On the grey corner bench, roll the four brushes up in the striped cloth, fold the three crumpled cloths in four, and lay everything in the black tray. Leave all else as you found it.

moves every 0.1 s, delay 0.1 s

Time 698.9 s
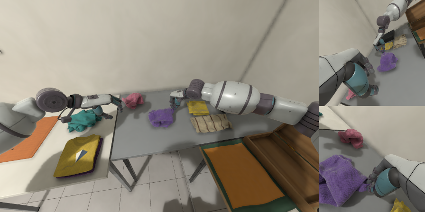C542 R525631393498600504450495587000t522548653i532565655m507564654e635568304 L436607351524595520427531439040t521472653i530412655m506412654e336573235 E490542

R498472499501496501500
R497473498501496501500
R496473498501496501500
R496473497501495501500
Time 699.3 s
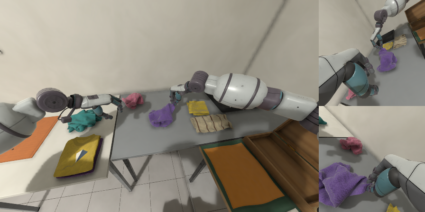C542 R524620393496600506446493584000t522548653i532566655m507564654e636565304 L436607351524595520427531439040t521472653i530412655m506412654e336573235 E490542

R495473497501495501500
R493473496501495501500e501488502
R492473496501496501500
R491473495501496501500
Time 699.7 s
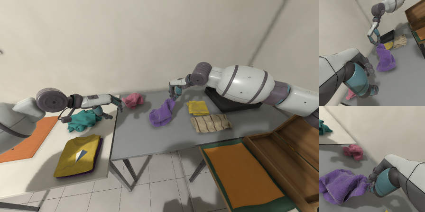C542 R522609391494600507440491580000t522548653i532566655m507564654e637561304 L436607351524595520427531439040t521472653i530412655m506412654e336573235 E490542

R491474495501495501500
R491474496501495501500
R491474496501495501500
R491473495501496501500
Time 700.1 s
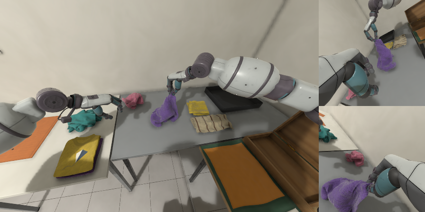C542 R517596389492599509435488575000t522548653i532566655m507564654e637557306 L436607351524595520427531439040t521472653i530412655m506412654e336573235 E490542

R492473495501496501500e498489504
R492473496501495501500e498488504
R492474496501495501500
R492474496501495502500
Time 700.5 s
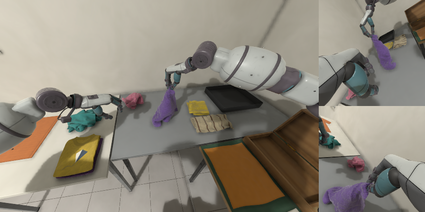C542 R514586387490599510431486571000t522548653i532566655m507564654e636553307 L436607351524595520427531439040t521472653i530412655m506412654e336573235 E490542

R492475496501495502500
R493473497501494502500 L500500500
R492473497501494502500
R492474496501494502500
